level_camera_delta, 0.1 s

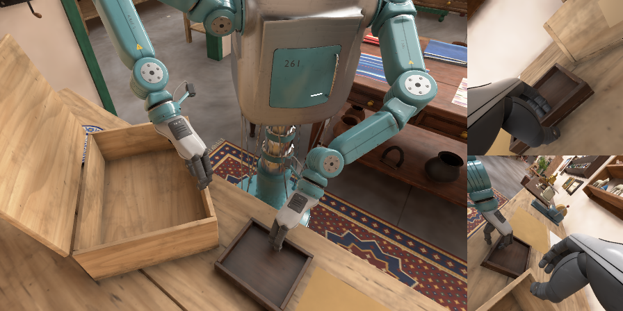R -77 452 387, 9 99 -12, 57 -15 -80, 28, tips 15 25 124, 21 69 125, 4 68 125. L 116 641 345, -13 98 -17, 58 21 78, 28, tips 15 -25 124, 21 -68 125, 4 -69 125. Camera 661, 0 71 71, 100 0 0

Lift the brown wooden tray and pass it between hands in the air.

R500500500500500500501t500499500i500500500m500500500 L500500500500500500494t500496500i500504500m500504500
